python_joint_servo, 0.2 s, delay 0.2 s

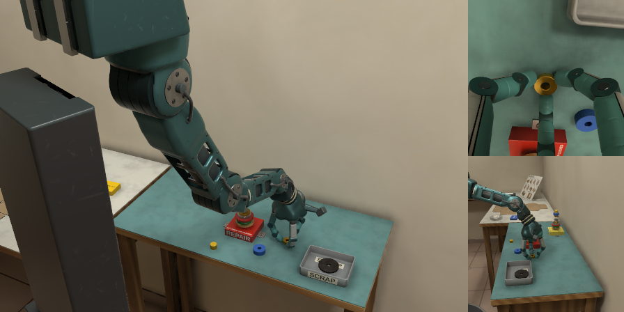R joints -13 23 50 -18 -36 -153, 544 91 17, 0 0 -100, -100 5 0, 25, tips 0 -21 153, 18 10 153, -17 10 153. Torso joints 825. Base. Camera -330 -638 949, 59 64 -50, 73 -68 -2
arm.servo_j([-0.234, 0.399, 0.874, -0.310, -0.621, -2.662])
arm.gripper.move(0.025)
arm.move_thumb(0.000, -0.021, 0.153)
arm.move_index(0.018, 0.010, 0.153)
arm.move_middle(-0.017, 0.010, 0.153)
torso.move(0.825)
base.move(0.000, 0.000, 0.000)

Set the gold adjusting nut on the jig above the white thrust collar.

arm.servo_j([-0.227, 0.374, 0.966, -0.230, -0.669, -2.782])
arm.gripper.move(0.007)
arm.move_thumb(0.000, -0.006, 0.145)
arm.move_index(-0.002, -0.001, 0.141)
arm.move_middle(0.003, -0.001, 0.141)
